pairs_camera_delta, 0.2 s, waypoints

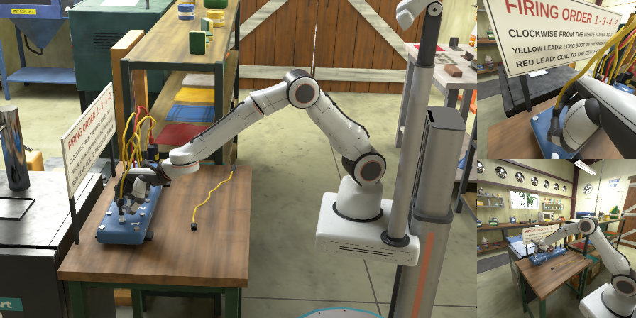R -383 165 1731, -49 87 11, -59 -42 69, 4, tips 26 48 154, 26 82 156, 9 64 89, -14 61 80, -31 59 72. Base. Camera 1007, 2 -90 -43

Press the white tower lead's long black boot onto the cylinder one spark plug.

position x=-1 y=+5 z=+2 rotation rx=+0.4 ry=+0.1 rz=-0.1 grip=-4 thumb thumb_x=+0 thumb_y=+18 thumb_z=-9 index index_x=+4 index_y=-17 index_z=-9 middle middle_x=+0 middle_y=+0 middle_z=+0 ring ring_x=+0 ring_y=+0 ring_z=+0 little little_x=+1 little_y=+0 little_z=+0 | base forward=+1 left=+0 turn_left=+0.0
